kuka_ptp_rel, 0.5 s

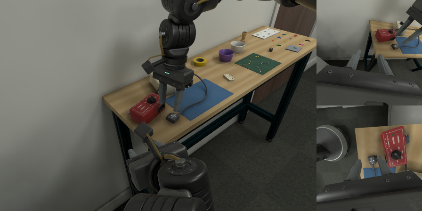R joints 110 74 -117 108 -73 7 -111, 437 -486 87, 9 14 -99, 82 -57 -1, 46. L joints 71 -11 -94 88 -24 -45 -86, 481 -293 100, 46 -73 -51, -84 -53 0, 50. Torso joints 685. Camera 392 20 496, 12 -76 -63, -99 -12 -4

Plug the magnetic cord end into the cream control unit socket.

R: PTP_REL {A1 -3.02, A2 1.75, A3 -1.25, A4 -2.55, A5 2.60, A6 -1.30, A7 -8.53}
R: GRIP(48.9)
